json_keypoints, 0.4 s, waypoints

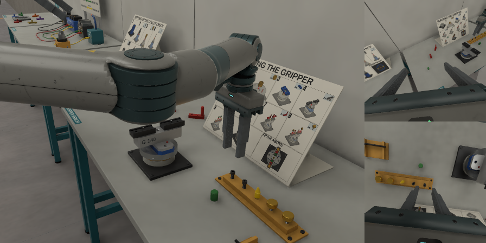R 721 -360 916, -1 1 -100, 0 100 1, 44. L 482 331 1194, 71 -24 -66, -36 -93 -4, 128. Base. Camera 229 -941 1353, 45 78 -43, 87 -50 0
{"right": {"points": [722.9, -360.5, 1035.7, 721.6, -391.8, 915.6, 721.2, -327.9, 915.9]}, "left": {"points": [396.4, 359.8, 1273.7, 454.9, 261.6, 1191.2, 508.2, 399.5, 1197.6]}, "base": [0.0, 0.0, 0.000]}

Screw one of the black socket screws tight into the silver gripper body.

{"right": {"points": [724.0, -361.4, 1020.9, 724.3, -393.6, 901.0, 723.5, -329.7, 900.9]}, "left": {"points": [395.9, 360.1, 1273.7, 454.6, 261.9, 1191.3, 507.8, 399.8, 1197.7]}}
